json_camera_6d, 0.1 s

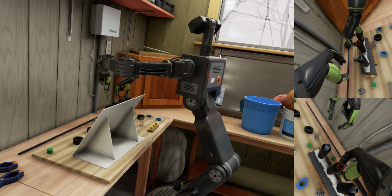R -173 -13 1623, -12 97 23, -98 -8 -15, 25, tips 15 25 124, 24 65 126, 6 66 125, -10 41 62, -21 40 56. L -260 -52 1484, -12 96 24, 9 25 -96, 35, tips 15 -22 124, 23 -71 125, 7 -72 125, -9 -40 66, -22 -39 60. Base. Camera 584, 12 -96 -24
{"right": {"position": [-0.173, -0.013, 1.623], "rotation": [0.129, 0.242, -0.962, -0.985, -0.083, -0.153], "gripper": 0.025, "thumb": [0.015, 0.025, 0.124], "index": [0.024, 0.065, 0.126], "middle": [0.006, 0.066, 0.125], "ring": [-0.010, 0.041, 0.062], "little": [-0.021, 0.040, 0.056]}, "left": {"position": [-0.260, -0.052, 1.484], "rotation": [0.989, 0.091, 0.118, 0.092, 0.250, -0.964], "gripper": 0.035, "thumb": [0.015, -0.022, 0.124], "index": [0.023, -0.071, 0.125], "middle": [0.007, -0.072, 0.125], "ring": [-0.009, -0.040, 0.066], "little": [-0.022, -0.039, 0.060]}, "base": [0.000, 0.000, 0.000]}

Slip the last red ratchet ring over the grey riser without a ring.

{"right": {"position": [-0.173, -0.010, 1.624], "rotation": [0.129, 0.242, -0.962, -0.985, -0.083, -0.153], "gripper": 0.010, "thumb": [0.015, 0.029, 0.124], "index": [0.024, 0.063, 0.125], "middle": [0.006, 0.065, 0.125], "ring": [-0.010, 0.041, 0.062], "little": [-0.021, 0.040, 0.056]}, "left": {"position": [-0.259, -0.052, 1.484], "rotation": [0.989, 0.091, 0.118, 0.092, 0.250, -0.964], "gripper": 0.035, "thumb": [0.015, -0.021, 0.124], "index": [0.023, -0.071, 0.125], "middle": [0.007, -0.072, 0.125], "ring": [-0.010, -0.040, 0.065], "little": [-0.021, -0.039, 0.059]}, "base": [0.000, 0.000, 0.000]}
